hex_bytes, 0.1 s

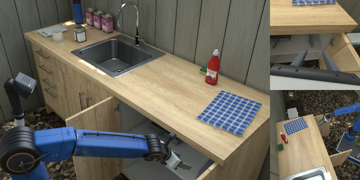R 218 1005 899, 58 72 37, 50 4 -86, 69. Camera 1824, -1 55 83, 100 1 0

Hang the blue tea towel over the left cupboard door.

89680E7287A97CB8AB847
